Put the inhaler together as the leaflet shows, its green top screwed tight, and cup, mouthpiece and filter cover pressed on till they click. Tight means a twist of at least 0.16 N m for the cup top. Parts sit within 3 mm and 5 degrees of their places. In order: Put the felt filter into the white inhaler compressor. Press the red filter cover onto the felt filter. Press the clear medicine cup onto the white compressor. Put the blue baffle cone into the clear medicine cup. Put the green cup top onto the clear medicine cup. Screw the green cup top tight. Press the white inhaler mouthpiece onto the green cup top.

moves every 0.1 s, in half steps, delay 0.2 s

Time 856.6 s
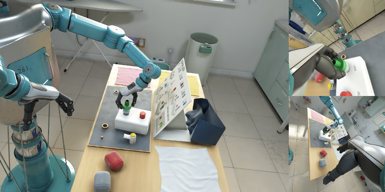C536 R447619371500600500574500567096t515488623i521606624m504606625e377614336 L500683475501600500595500530044t515484625i524424626m506424626e477619527

L503472492500486500500i500493500m500493500
L506476480500470500500t500504500m500495499
L511486468500454500500t500501500e501492513
L516500455500442500500e500498508
L519512444500438500500e497508500
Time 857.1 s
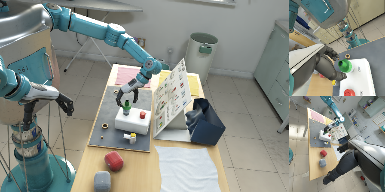C536 R447619371500600500574500567096t515488623i521606624m504606625e377614336 L502678471501600500587499549058t515490625i524417626m506417625e477616530

L520522440499436501500e497514494
L522528436497436500500
L522532438499436499500
L519534441499438499500
L517534448499438499500
